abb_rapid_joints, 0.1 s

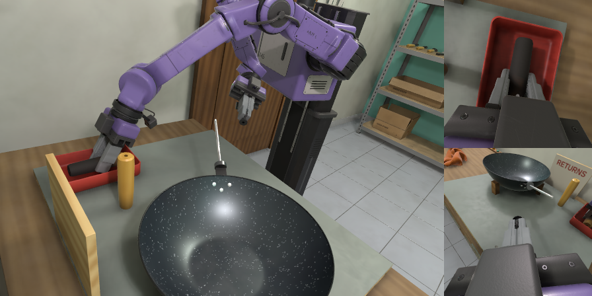R joints 127 -15 57 115 -9 57 -76, 355 250 155, 48 81 -33, 86 -38 33, 4. L joints 115 -1 3 64 -18 -30 45, 719 246 44, 46 13 -88, 27 -96 0, 30. Torso joints 663. Base. Camera 758 858 463, -44 -75 -50, -90 41 16
T_ROB_R: MoveAbsJ [126.8,-15.5,57.5,115.0,-9.3,56.8,-76.1], vmax, fine, tool0;
T_ROB_R: g_MoveTo 4.3;
T_ROB_L: MoveAbsJ [115.1,-1.0,3.4,64.1,-17.5,-29.8,45.1], vmax, fine, tool0;
T_ROB_L: g_MoveTo 30.1;
Set_torso [662.8];
Set_base [0.0,0.0,0.0];

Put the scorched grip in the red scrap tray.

T_ROB_R: MoveAbsJ [126.8,-15.5,57.5,115.0,-9.3,56.9,-76.1], vmax, fine, tool0;
T_ROB_R: g_MoveTo 0.0;
T_ROB_L: MoveAbsJ [114.6,-1.3,3.0,63.8,-17.4,-29.7,45.6], vmax, fine, tool0;
T_ROB_L: g_MoveTo 0.5;
Set_base [0.1,0.0,0.0];
